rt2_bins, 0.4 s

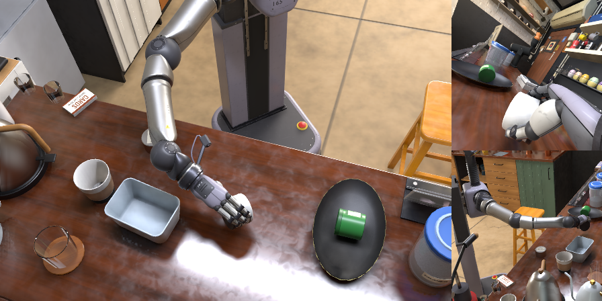R 628 -400 80, 33 45 -83, 90 13 42, 62, tips 13 3 105, 18 78 105, 3 78 105, -11 77 102. Camera 1085 -567 1024, -54 18 -82, 42 90 -7

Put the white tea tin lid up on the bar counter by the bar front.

0 92 126 142 79 107 158 106 127 129 128 128 128 128 129 129 129 128 128 128
